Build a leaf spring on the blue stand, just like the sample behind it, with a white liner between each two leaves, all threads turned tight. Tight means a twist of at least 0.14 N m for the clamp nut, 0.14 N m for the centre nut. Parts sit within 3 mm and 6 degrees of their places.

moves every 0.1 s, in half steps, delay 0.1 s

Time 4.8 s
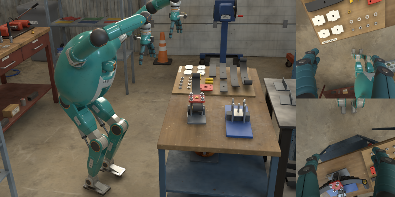C525 R494661736500600500546500589126t500425646i512574647m488574647e435618692 L540648825500600500453500412126t500575645i512426647m488426647e504616885

hold
B505501501
B517502504
B533503507
B546505510
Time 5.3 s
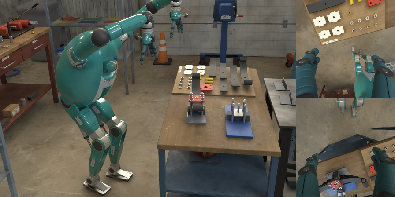C525 R498661735501600500545500589126t500425646i512574647m488574647e438618691 L543648825501600500454500411126t500575645i512426647m488426647e507616884

B552506512
B551506512
B543505510
B530503507
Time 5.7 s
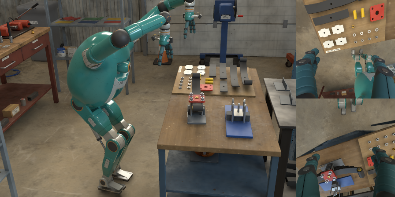C525 R522662730500600500542500591126t500425646i512574647m488574647e462618685 L565649821500600500457500410126t500575645i512426647m488426647e524616880

B514501503
hold
hold
hold
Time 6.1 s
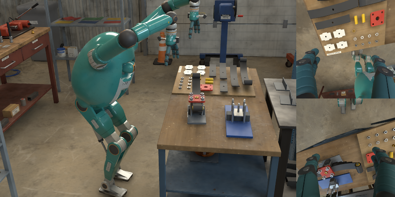C525 R528661729500600500542500591126t500425646i512574647m488574647e471618682 L569648820500600500458500409126t500575645i512426647m488426647e531616878

hold
hold
hold
hold
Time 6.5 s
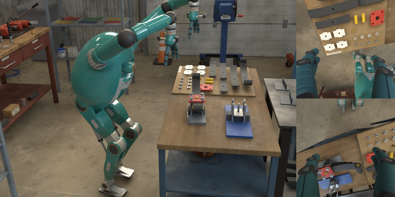C525 R528662729500600500542500591126t500425646i512574647m488574647e471618683 L569649821500600500458500409126t500575645i512426647m488426647e530616878

R480502486 L504506500500482500500
R458504468 L510512500500462500500
R437504451 L514516498500444500500
R423504441 L516518498500432500500
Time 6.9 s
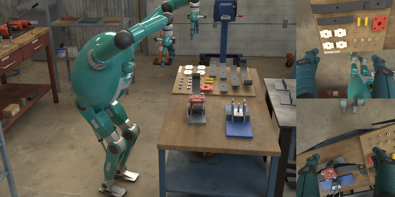C525 R521662725501600500542500591126t500425646i512574647m488574647e467619679 L571650821500600500476500403126t500575645i512426647m488426647e531616878

R415506437e411510445 L522520498500422500500
R413506435e405512451 L526518498500418500500
R413506435e404518457 L528514498500418500500
R413506435e402524463 L530510498500418498500
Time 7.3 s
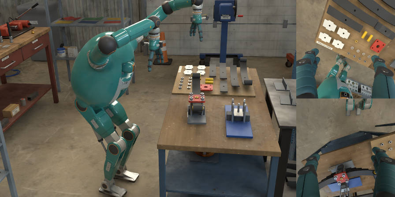C525 R503663711501600500542499591126t500425646i512574647m488574647e448621667 L576654820500600500534500406126t500575645i512426647m488426647e532616877

R413506435e398524471 L530506498500416498500
R413506435e396526479 L530502498500418500500
R413506435 L528502498500426500500e512500480
R413506435 L526502498502434500500
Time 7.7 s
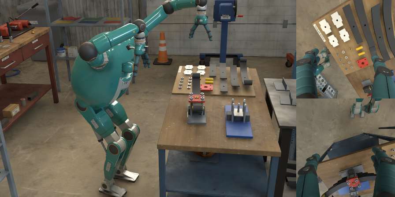C525 R484665696501600500542499591126t500425646i512574647m488574647e425627660 L582655819500600499582500443126t500575645i512426647m488426647e533615873

R415506435 L522502500500446500500
R415506435 L516500500500456498500
R413506435 L510500500500470498500
R413504435 L506500498500482500500
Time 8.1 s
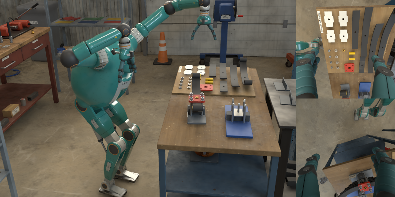C525 R465666682501600500542499591126t500425646i512574647m488574647e401635660 L587656819500600500598500478126t500575645i512426647m488426647e535615870

R419504439 L504500500500490500500
R427506445 L502500500
R439506453e444516531
R452504463e454498532
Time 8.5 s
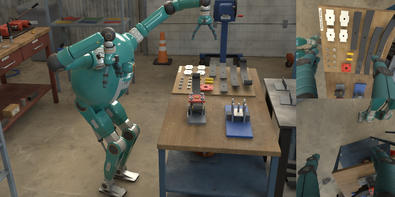C525 R448668669501600501542499591126t500425646i512574647m488574647e382642667 L587656819500600500599500484126t500575645i512426647m488426647e535615869

R466502474e466492526
R478500484e480496516
R490500492e492498508
hold
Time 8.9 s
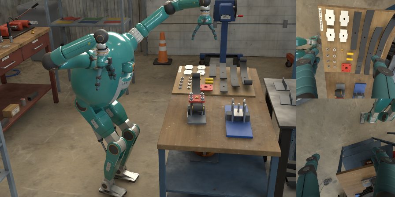C525 R441668664501600500542500591126t500425646i512574647m488574647e375642672 L587656819500600500599500484126t500575645i512426647m488426647e535615869

R500500500
hold
hold
B501498500
B503495499
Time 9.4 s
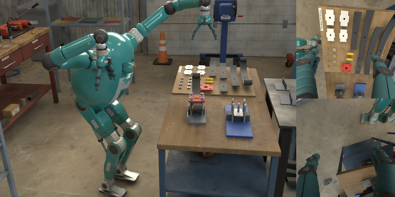C525 R441668664501600500542500591126t500425646i512574647m488574647e374642673 L587655819500600500599500484126t500575645i512426647m488426647e535615869

B506490498
B509486497
B512483496
B514480495
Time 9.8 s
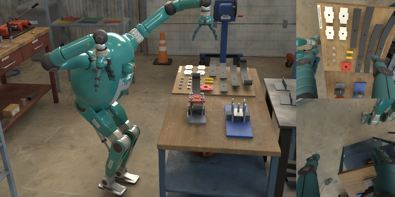C525 R441668660501600500542500591126t500425646i512574647m488574647e374642669 L588656814500600500599500484126t500575645i512426647m488426647e536615864

B516476494
B518473494
B520471493
B521469493
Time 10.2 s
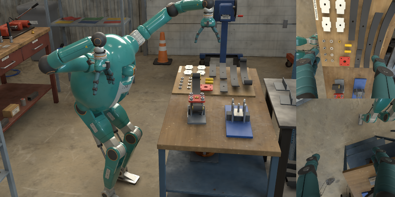C525 R441668647501600500544500590126t500425646i512574647m488574647e374642658 L590656799500600500598500482126t500575645i512426647m488426647e539615850

B523466492
B524464492
B525463492
B525462492
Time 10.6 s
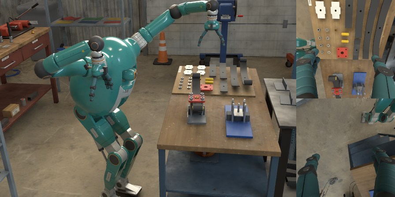C525 R440668630501600500546500589126t500425646i512574647m488574647e373642641 L593656778500600500598500480126t500575645i512426647m488426647e543615830

B526462491
B526462491
B526462491
B525462492
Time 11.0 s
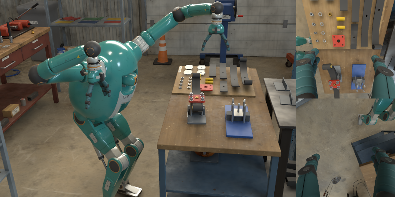C525 R439668609501600500548500588126t500425646i512574647m488574647e372642623 L595656753500600500597500477126t500575645i512426647m488426647e547615807

B524463492
B523465492
B522467492
B521469493
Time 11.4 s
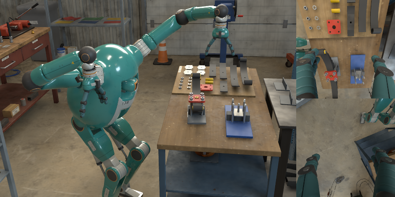C525 R436668590501600500550500586126t500425646i512574647m488574647e371642605 L597655730500600500597500475126t500575645i512426647m488426647e550615785

B520472494
B518474494
B515477495
B513481495
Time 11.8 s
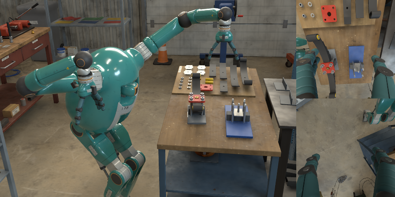C525 R435668574500600500552500585126t500425646i512574647m488574647e369642591 L598656711500600500596500473126t500575645i512426647m488426647e552615767

B510485496
B508488497
B506492499
B503496499
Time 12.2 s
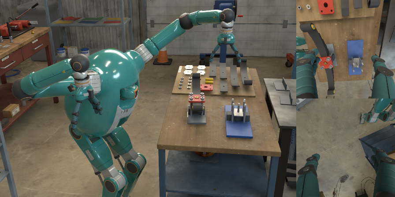C525 R434668566500600500553500585126t500425646i512574647m488574647e368642584 L598656701500600500596500472126t500575645i512426647m488426647e553615757

hold
hold
hold
hold
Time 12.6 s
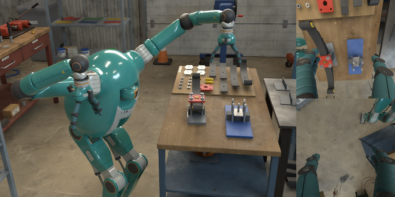C525 R433668565501600500553500585126t500425646i512574647m488574647e368642582 L598656700500600500596500471126t500575645i512426647m488426647e553615756

hold
L505514523t500492500i500509500m500509500
L509528547500498500500t500488500i500512500m500512500
L513538563500496500500t500489500i500511500m500511500
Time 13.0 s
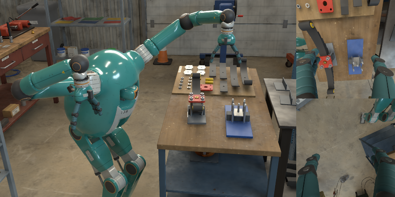C525 R433668565501600500553500585126t500425646i512574647m488574647e368642582 L599657701500600500596500471126t500573646i512428647m488428647e553616757

L516542566500496500500t500491500i500511500m500511500
L516544568500496502500t500493500i500511500m500511500
L514546569500496502500t500494500i500511500m500511500
L514546569502496500500t500494500i500511500m500511500
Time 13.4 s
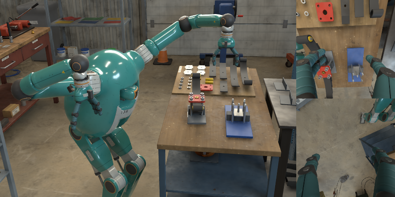C525 R433668565501600500553500585126t500425646i512574647m488574647e368642582 L602665715500600500597500474098t500559646i512444647m488444647e552622768

L514546567502496500500t500494500i500511500m500511500
L516548566500496500500t500493500i500511500m500511500
L514548567500496502500t500492500i500511500m500511500
L514550567t500491500i500505500m500505500
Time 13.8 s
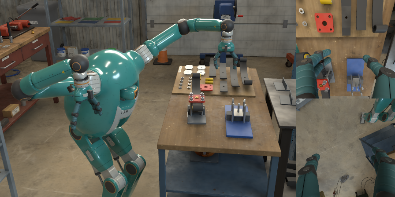C525 R433668565501600500553500585126t500425646i512574647m488574647e368642582 L605676730500600500597500477078t500552646i512457647m488457647e550629778

L515550564500496500500t500491500i500505500m500505500
L513552565t500491500i500504500m500504500
L513554563502496500500t500491500
L513556561502496500500t500494499i500507499m500507499
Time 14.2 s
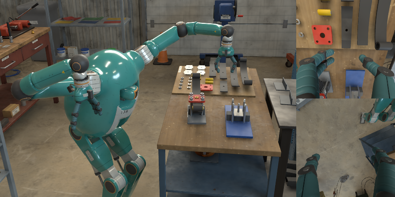C525 R433668565501600500553500585126t500425646i512574647m488574647e368642582 L608687744499600500598501480060t500541646i512464647m488464647e547634785

L512558555500496500500t500498500i500501500m500501500
L509556547500496500500t500499500i500499500m500499500
L507552535t500499500
L505540520
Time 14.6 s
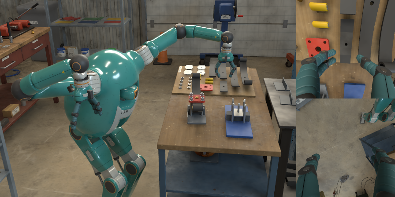C525 R433668565501600500553500585126t500425646i512574647m488574647e368642582 L611700756498600500599502483052t500536646i512467647m488467647e545637788

L501528510
L501514504
hold
hold
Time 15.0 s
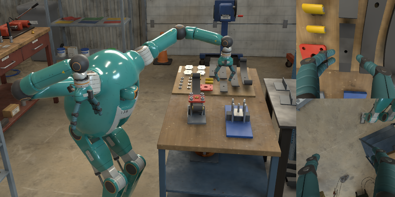C525 R433668565500600500553500585126t500425646i512574647m488574647e368642582 L611706759498600500599502483052t500535646i512466647m488466647e545639789

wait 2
L499520496500498500500
L499540494
L499544496
L500540498
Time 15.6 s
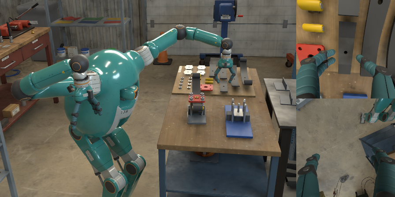C525 R433668565500600500553500585126t500425646i512574647m488574647e368642582 L611710758498600500599502484052t500535646i512466647m488466647e546639788

L498530500
L498520500
L500510500
hold
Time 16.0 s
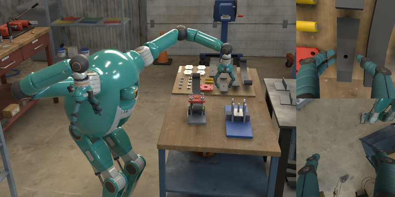C525 R433668565500600500553500585126t500425646i512574647m488574647e368642582 L611717758498600500599502484052t500535646i512466647m488466647e547640787

hold
Lt500501500
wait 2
Lt500495500i500505500m500505500
hold
Lt500495500i500505500m500505500
